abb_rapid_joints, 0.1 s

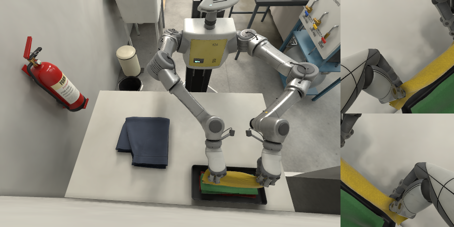R joints 111 31 -114 73 57 -40 89, 881 -5 181, 35 0 -94, 93 10 35, 3, tips 16 35 135, 24 53 135, 7 55 136, -11 52 131. L joints 90 50 -84 81 49 -47 63, 883 174 181, 36 0 -93, -93 14 -35, 6, tips 16 -34 136, 18 -55 136, 6 -57 136, -12 -52 132. Torso joints 554. Base. Camera 984 -165 919, -48 -6 -87, -5 100 -4
T_ROB_R: MoveAbsJ [110.6,30.8,-114.2,73.4,57.5,-40.3,88.8], vmax, fine, tool0;
T_ROB_R: g_MoveTo 3.4;
T_ROB_R: Set_thumb [15.9,34.5,134.7];
T_ROB_R: Set_index [24.1,53.4,135.5];
T_ROB_R: Set_middle [7.3,54.9,135.7];
T_ROB_R: Set_ring [-11.2,52.3,131.5];
T_ROB_L: MoveAbsJ [90.1,50.4,-83.8,81.5,49.1,-46.8,63.1], vmax, fine, tool0;
T_ROB_L: g_MoveTo 5.6;
T_ROB_L: Set_thumb [15.7,-34.3,135.6];
T_ROB_L: Set_index [18.4,-55.2,135.6];
T_ROB_L: Set_middle [6.5,-56.9,136.0];
T_ROB_L: Set_ring [-11.6,-52.2,131.5];
Set_torso [553.9];
Set_base [0.0,0.0,0.0];

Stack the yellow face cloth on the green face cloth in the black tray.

T_ROB_R: MoveAbsJ [107.9,28.6,-114.5,68.5,55.9,-38.0,88.9], vmax, fine, tool0;
T_ROB_R: g_MoveTo 0.0;
T_ROB_R: Set_thumb [18.9,60.5,125.7];
T_ROB_R: Set_index [20.9,37.8,129.2];
T_ROB_R: Set_middle [6.2,47.1,131.6];
T_ROB_R: Set_ring [-11.1,52.0,131.0];
T_ROB_L: MoveAbsJ [88.7,47.6,-84.4,76.7,47.6,-44.3,62.9], vmax, fine, tool0;
T_ROB_L: g_MoveTo 0.0;
T_ROB_L: Set_thumb [19.7,-63.3,125.6];
T_ROB_L: Set_index [20.8,-39.1,129.1];
T_ROB_L: Set_middle [5.6,-48.8,132.1];
T_ROB_L: Set_ring [-11.5,-51.2,131.0];
Set_base [0.1,0.0,0.0];
